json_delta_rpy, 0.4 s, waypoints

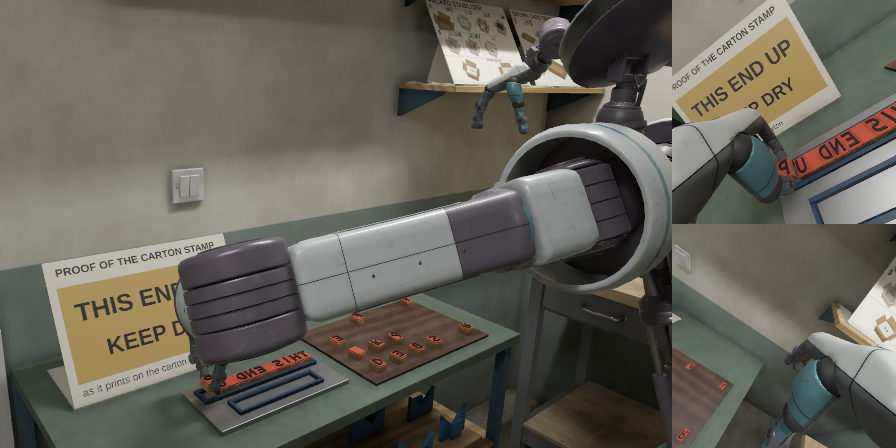R 562 -387 1368, 0 0 -100, 100 0 0, 119, tips 21 -14 152, 30 130 154, 6 130 155. L 634 450 880, 0 0 -100, -100 -2 0, 15, tips 21 -34 153, 23 -83 155, 9 -56 78. Base. Camera -314 978 1500, 72 -65 -26, -66 -75 4

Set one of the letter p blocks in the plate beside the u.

{"right": {"position": {"x": -0.2, "y": 0.0, "z": 0.1}}, "left": {"position": {"x": -0.9, "y": 0.7, "z": -19.4}, "rotation": {"roll": 0.0, "pitch": 0.0, "yaw": -0.2}, "grip": 0.00, "thumb": {"thumb_x": 1.0, "thumb_y": -9.3, "thumb_z": -2.4}, "index": {"index_x": 1.0, "index_y": 10.3, "index_z": -2.2}, "middle": {"middle_x": 0.0, "middle_y": 0.0, "middle_z": -0.1}}, "base": {"forward": -0.1, "left": -0.2, "turn_left": 0.0}}
